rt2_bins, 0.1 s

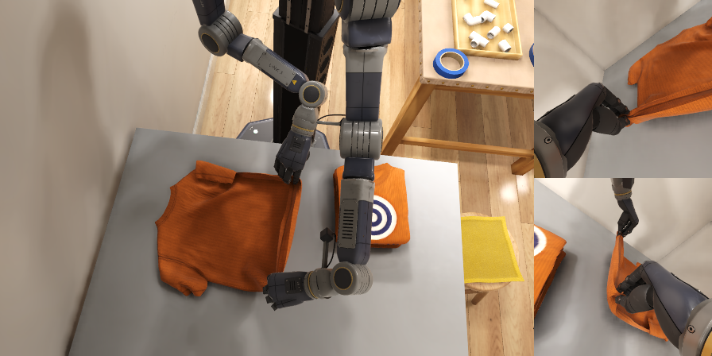R 279 204 885, 26 5 -96, 95 18 27, 0, tips 14 37 125, 21 52 126, 2 52 126, -12 47 122, -28 49 109. L 552 316 886, 11 -16 -98, -57 80 -19, 0, tips 14 -38 124, 21 -50 125, 5 -49 126, -13 -47 121, -28 -49 109. Base. Camera 666 375 1890, -32 -22 -92, -53 85 -1

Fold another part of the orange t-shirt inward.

0 127 133 122 126 130 131 254 128 128 128 128 128 128 128 128 128 128 128 128 128 128 128 126 131 122 130 129 130 255 128 128 128 128 128 128 128 128 128 128 128 128 128 128 128 128 128 128
